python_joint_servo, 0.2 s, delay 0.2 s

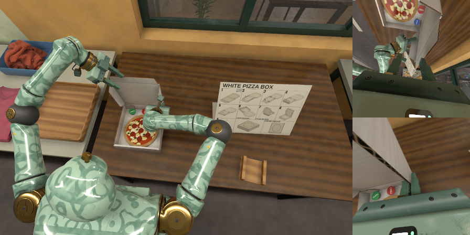R joints 116 29 -112 115 -164 90 76, 605 -115 137, 76 -5 -64, -7 -100 0, 3. L joints 122 23 -79 66 156 -104 -11, 583 44 362, 1 -58 -81, 100 -7 6, 47. Torso joints 228. Base. Camera 130 -255 997, 43 6 -90, 8 -100 -3
right.servo_j([2.027, 0.512, -1.956, 1.999, -2.866, 1.563, 1.328])
right.gripper.move(0.003)
left.servo_j([2.135, 0.394, -1.380, 1.144, 2.715, -1.823, -0.193])
left.gripper.move(0.047)
torso.move(0.228)
base.move(0.000, 0.000, 0.000)

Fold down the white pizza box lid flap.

right.servo_j([2.037, 0.508, -1.956, 1.994, -2.846, 1.560, 1.319])
right.gripper.move(0.005)
left.servo_j([2.093, 0.199, -1.241, 0.857, 2.608, -1.889, -0.197])
torso.move(0.225)
